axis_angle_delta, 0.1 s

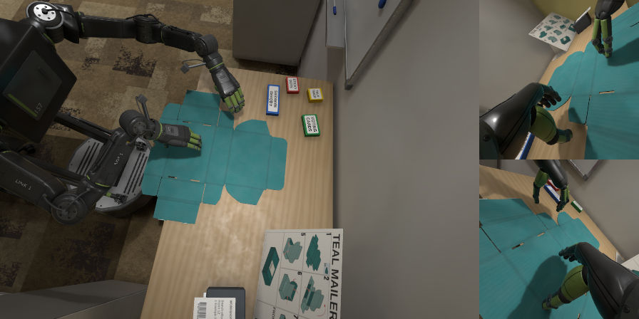R 534 1 842, 1 -1 -100, 91 41 0, 96, tips 15 -9 124, 21 102 125, 4 103 125, -12 103 122, -28 102 103. L 659 194 848, 26 -12 -96, -64 72 -27, 63, tips 15 -8 124, 21 -85 125, 4 -85 125, -12 -86 122, -27 -88 109. Base. Camera 792 -352 1689, -5 37 -93, 97 22 4

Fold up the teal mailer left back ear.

right position: -0.5 0.8 -0.9; rotation: 0.39 0.04 0.92 1.1; index: 0.0 0.0 0.0; middle: 0.0 -0.1 0.0; ring: 0.0 0.0 0.0
left position: -0.5 0.2 0.3; rotation: -0.37 -0.68 -0.63 19.9; gripper: 6.1; thumb: 0.0 -0.1 0.0; index: 0.0 0.1 0.0; middle: 0.0 0.0 0.0; ring: 0.0 0.0 0.0; little: 0.0 0.1 0.0
base: 0.0 0.0 0.0
